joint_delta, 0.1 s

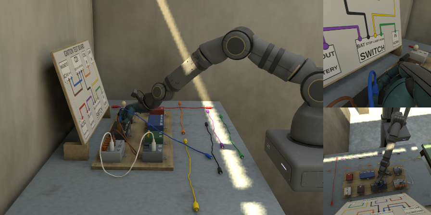R joints 19 57 -8 75 21 -4 42, 666 -257 64, 61 21 -77, 34 -94 1, 3, tips 15 28 91, 15 48 92, 6 37 53. Torso joints 521. Base. Camera 501 1036 470, 1 -97 -26, -100 -1 1

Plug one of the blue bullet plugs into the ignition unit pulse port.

R501507502497500496500497t502520488i505481486m500500500 B500500500
